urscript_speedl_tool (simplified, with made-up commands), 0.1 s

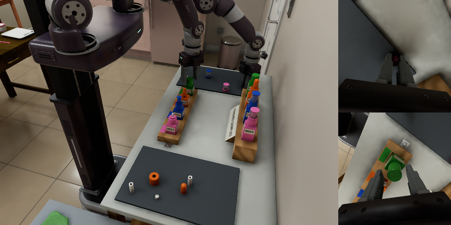R 94 548 927, -1 100 0, 89 0 45, 48. L 373 629 1000, 1 100 -1, 39 -1 -92, 15. Base. Camera 646, 0 62 78, 100 -1 0

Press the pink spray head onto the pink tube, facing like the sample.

right: speedl(in_tool([-0.050, -0.051, -0.121, 0.00, 0.00, -0.38]), a=5)
right: rq_move(124)
left: speedl(in_tool([-0.040, 0.017, -0.114, 0.00, 0.00, -0.16]), a=5)
left: rq_move(234)
set_base([0.000, 0.000, 0.00])
